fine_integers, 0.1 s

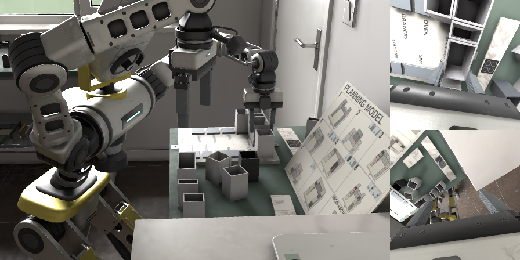R 368 -238 329, 0 0 -100, 0 -100 0, 110. L 383 315 70, 0 1 -100, 93 38 0, 49. Base. Camera 651 -1025 648, -31 86 -40, 94 34 0
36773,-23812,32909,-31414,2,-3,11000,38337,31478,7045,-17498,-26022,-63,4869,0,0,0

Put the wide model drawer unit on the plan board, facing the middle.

36768,-23815,32911,-31413,2,-4,11000,38337,31478,7045,-17493,-26020,-68,5969,-7,-3,-1
